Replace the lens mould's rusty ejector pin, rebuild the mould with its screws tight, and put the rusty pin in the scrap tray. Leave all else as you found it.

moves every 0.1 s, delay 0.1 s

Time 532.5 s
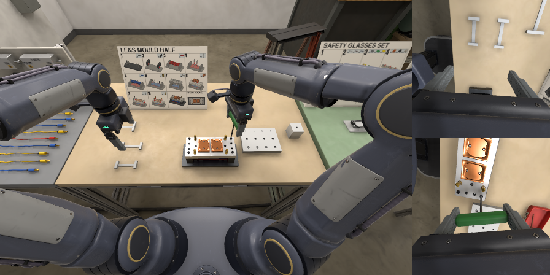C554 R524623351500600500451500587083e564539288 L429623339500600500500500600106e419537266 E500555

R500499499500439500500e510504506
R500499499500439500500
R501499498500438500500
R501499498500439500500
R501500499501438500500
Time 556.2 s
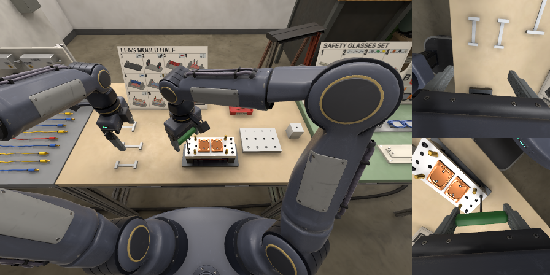C554 R482624334500600500426499432083e548542299 L429623339500600500500500600106e420537266 E500555

R501500498501563500500
R501500499500563500500
R500500499500563500500
R500500499500563500500
R500500499500563500500
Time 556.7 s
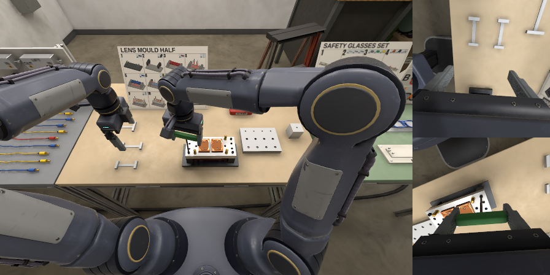C554 R481625334500600500412500548083e541539291 L429623339500600500500500600106e420537266 E500555

R500501499500562501500
R500501499500563500500
R500500499500558500500
R500500499500537500500
hold
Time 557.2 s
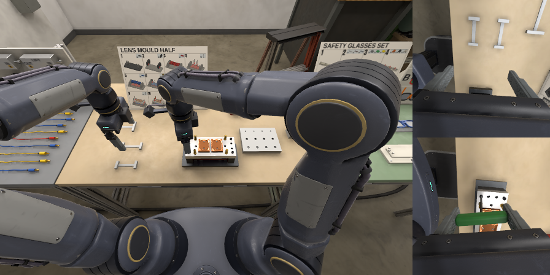C554 R481625334500600500499500600083e536538286 L429623339500600500500500600106e420537266 E500555

R500500499501502501500
hold
R500500499500500501500
hold
R500497499
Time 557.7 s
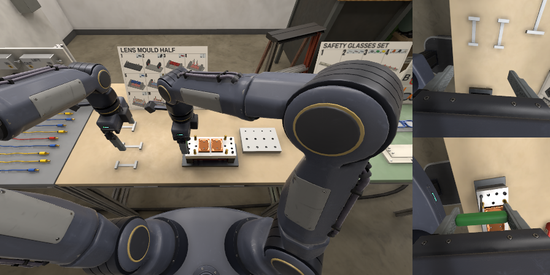C554 R481625334500600500505500600083e536537286 L429623339500600500500500600106e419537266 E500555

R500494499500496501500
R501494499500476501500
R501497499500454500500
R502499499500443500500
R501499499500440500500
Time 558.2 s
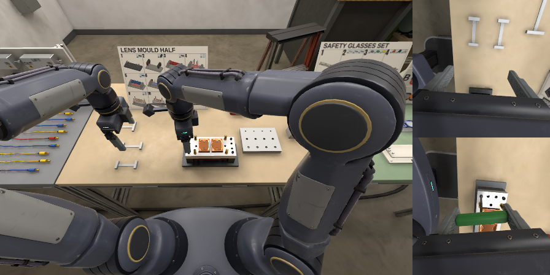C554 R481623334500600500462500593083e539538289 L429623339500600500500500600106e420537266 E500555

R502499498500438500500
R502500498500438500500
R501499499500439500500e512505514
R501499499500440500500
R501499499500439500500
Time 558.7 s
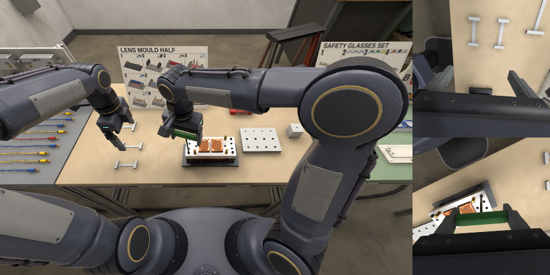C554 R481623334500600500400500509083e545540295 L429623339500600500500500600106e420537266 E500555

R501500499500438500500
R501500499500438500500
R501500499500440500500
R501499499500440500500
R501499500500438500500
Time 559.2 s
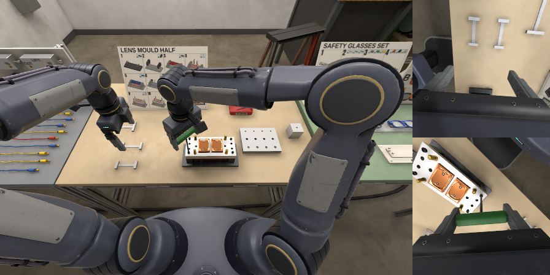C554 R482623334500600500447500415083e549543301 L429623339500600500500500600106e420537266 E500555

R501499500500438500500
R501500499500439500500
R501500499500439500500
R500499499500438500500e509512516
R500499499500439500500
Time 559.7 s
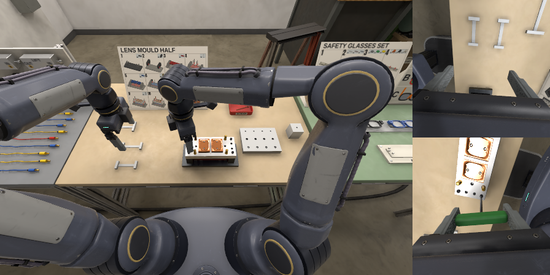C554 R482623334500600500552500414083e553548308 L429623339500600500500500600106e420537266 E500555

R500499500500439501500
R501500499500439500500
R501500499500439500500
R500500498500440500500
R500499499500443501500
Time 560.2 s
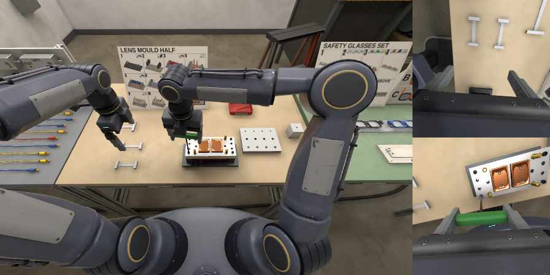C554 R482623334500600500600500507083e557554315 L429623339500600500500500600106e420537266 E500555

R501500499500463500500
R501501499500486500500
R500502498
R501503499
R501503499
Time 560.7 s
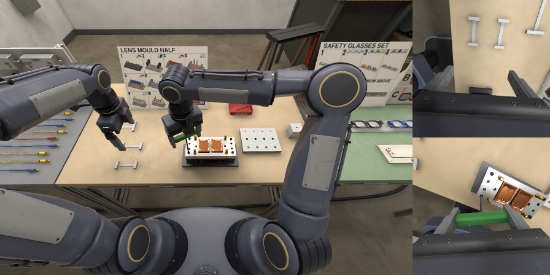C554 R481624334500600500587500549083e557557317 L429623339500600500500500600106e420537266 E500555

R500502499500504500500
R500501499500524500500e499497497
R501501499500546500500
R501501499501559501500
R501501499501561500500
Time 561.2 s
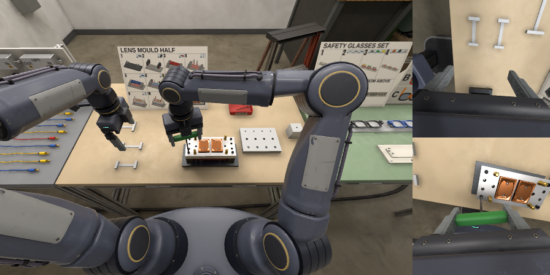C554 R481625334500600500600500508083e556553314 L429623339500600500500500600106e419537266 E500555

R501501499500562500500
R501501499500562500500
R501501499500563500500
R501501499500563500500e493491489
R501501499500562500500
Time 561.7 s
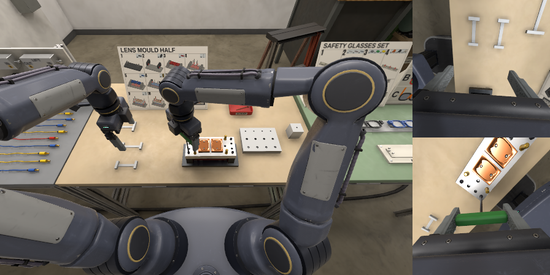C554 R482625334500600500561500421083e553548308 L429623339500600500500500600106e419537266 E500555

R501501499500563500500
R500501499500563500500
R500501499500563500500
R500501499500562500500
R500501499500561500500
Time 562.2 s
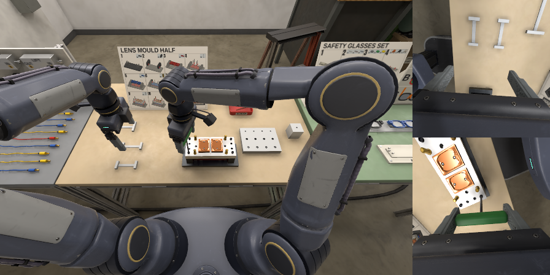C554 R482625334500600500448500414083e548543300 L429623339500600500500500600106e419537266 E500555

R500501499500563500500
R500501499500562500500
R500501499500563500500
R500501499501563500500
R500501499501562500500
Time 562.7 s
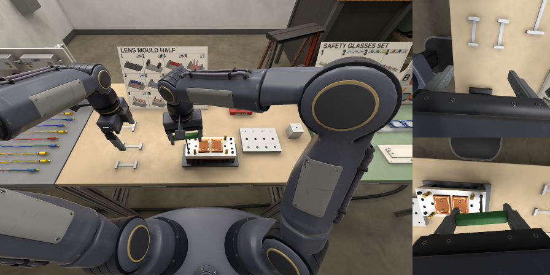C554 R481625334500600500400500496083e544540295 L429623339500600500500500600106e419537266 E500555

R500501499500562501500
R501501499500561501500e493498491
R500501499500563500500
R500501499500562500500
R500501499501559500500
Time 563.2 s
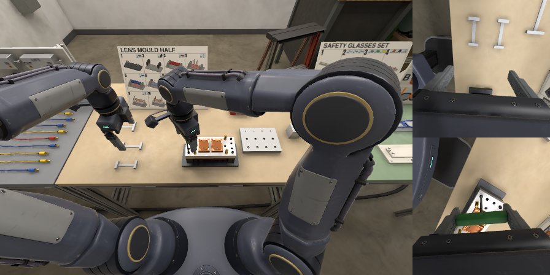C554 R481625334500600500451500587083e539538289 L429623339500600500500500600106e419537266 E500555

R500501499501538500500
hold
hold
hold
R501497499
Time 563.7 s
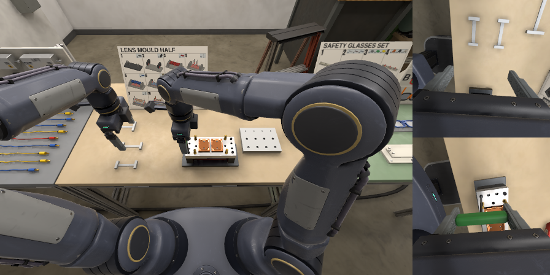C554 R481625334501600500504500600083e536538286 L429623339500600500500500600106e420537266 E500555

R501495499500497501500
R501495499500477501500
R501497499500454500500
R501499499500441500500
R501499498500440500500
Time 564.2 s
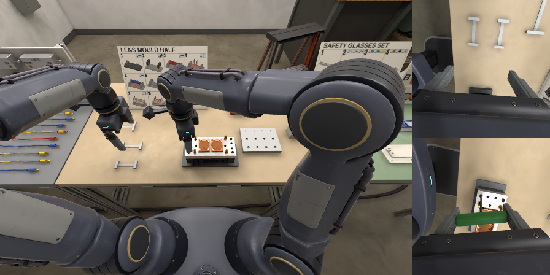C554 R481623334500600500452500588083e539538289 L429623339500600500500500600106e420537266 E500555

R501499498500439500500
R501499499500438500500
R501500499500439500500
R501500499500439500500
R501499498500440500500
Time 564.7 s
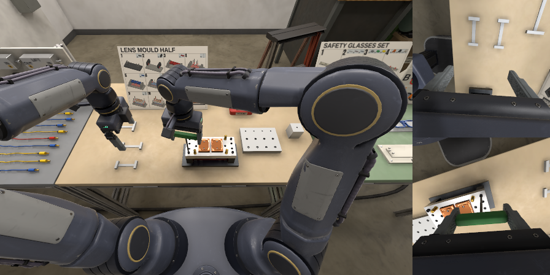C554 R481623334500600500400500497083e544540294 L429623339500600500500500600106e420537266 E500555

R502499499500439500500
R502499499500438500500
R501500499500439500500e511508516
R500500499500438500500
R501500500500438500500
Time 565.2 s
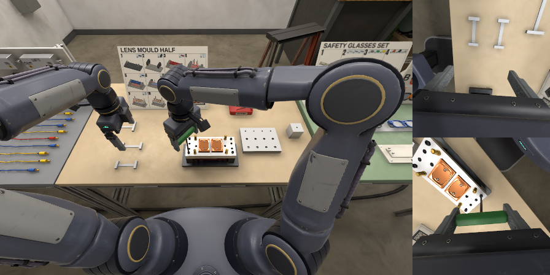C554 R482624334500600500457500410083e550543301 L429623339500600500500500600106e420537266 E500555

R501499500500439500500
R501499499500438500500
R501499499500439500500
R501499499500440500500
R500500499500439500500
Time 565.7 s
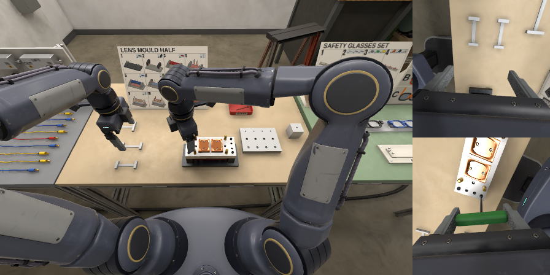C554 R482623334500600500560500420083e553548307 L429623339500600500500500600106e420537266 E500555

R500500499500438500500
R500499499500439500500
R501499499500439500500
R501499499500438500500e507516517
R501500499500442501500
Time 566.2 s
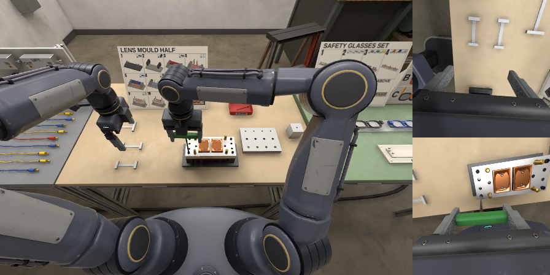C554 R482623334500600500598500518083e557554315 L429623339500600500500500600106e420537266 E500555

R500501499500463501500
R500501499500486500500
R500502499
R501503499500500500500
R501503499
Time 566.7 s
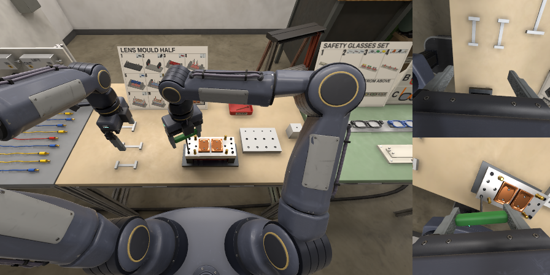C554 R482624334500600500587500549083e557557318 L429623339500600500500500600106e420537266 E500555

R501502499501504500500
R501501499500524500500
R501501499500546500500
R501501499500560500500
R501501499501562500500
